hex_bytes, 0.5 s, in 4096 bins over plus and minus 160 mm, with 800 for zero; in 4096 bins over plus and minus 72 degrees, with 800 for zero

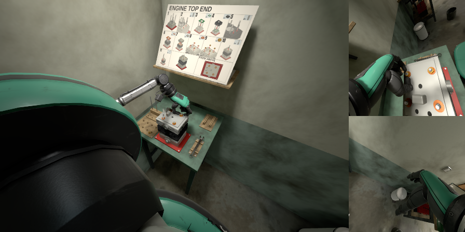R 576 147 -108, 0 100 0, 68 0 73, 96, tips 15 -12 123, 21 106 124, 4 106 125, -13 107 122, -28 104 102. L 36 457 456, 0 100 1, -98 0 21, 10, tips 17 -29 106, 18 -65 108, 6 -43 73, -10 -40 65, -22 -39 57. Base. Head 43 45. Camera 640, 0 71 70, 100 1 0

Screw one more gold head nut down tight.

8008008008008008000008008008008008008008008008008008008008008008007FE81E7FE7FF806445F2F8067CB80080A83580080080180D8057FE80C80580180F800800800800800
